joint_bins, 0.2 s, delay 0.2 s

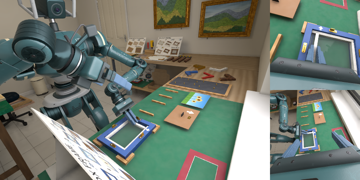R joints 82 38 -60 78 -66 80 -53, 548 -105 342, 3 74 -67, 100 2 8, 110. L joints 54 31 -93 115 9 -83 -88, 449 77 42, 69 0 -73, 0 -100 1, 10. Torso joints 383. Base. Camera 857 -356 496, -60 68 -42, 77 63 -9

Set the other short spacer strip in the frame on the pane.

128 128 128 128 128 128 128 255 127 128 127 127 127 129 129 46 128 128 128 128
